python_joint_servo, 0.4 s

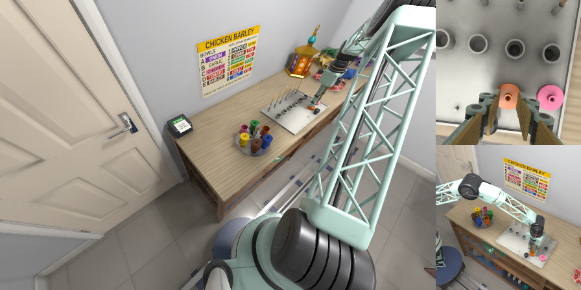R joints 33 60 65 0 55 -68, 863 -550 57, 0 0 -100, 57 -82 0, 32. Torso joints 166. Base. Camera 52 205 735, 58 -4 -81, -7 -100 0
arm.servo_j([0.584, 1.052, 1.129, 0.002, 0.959, -1.187])
arm.gripper.move(0.032)
torso.move(0.166)
base.move(0.000, 0.000, 0.000)

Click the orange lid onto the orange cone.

arm.servo_j([0.584, 1.062, 1.136, 0.002, 0.939, -1.187])
